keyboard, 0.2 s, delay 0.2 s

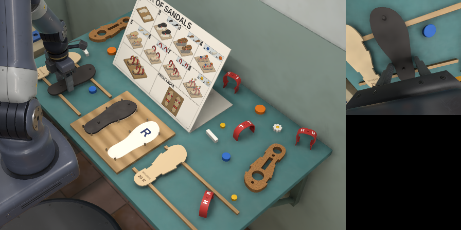R -366 1153 1179, 0 100 0, 66 0 -75, 59. Base. Camera 1176, 0 75 67, 100 0 0

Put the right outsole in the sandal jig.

> d1 x15
